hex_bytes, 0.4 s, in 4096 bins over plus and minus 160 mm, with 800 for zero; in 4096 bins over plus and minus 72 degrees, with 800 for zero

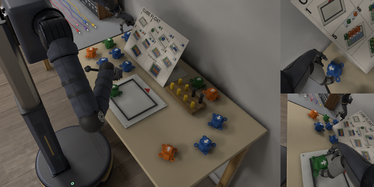R -148 1004 997, 1 100 0, 16 0 99, 41, tips 15 8 125, 15 85 126, 6 43 70, -10 41 61, -22 40 55. L -82 1007 1501, 0 100 0, -95 0 -32, 41, tips 15 -8 124, 15 -85 125, 6 -44 74, -10 -40 66, -22 -39 59. Camera 1089, 0 74 68, 100 0 0

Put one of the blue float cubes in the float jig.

9ADB497E37FE80256291F8008008008008008008007FF8278027ED81E8057EC82F800800800800800800921800800800800800800800800800800800800800800800
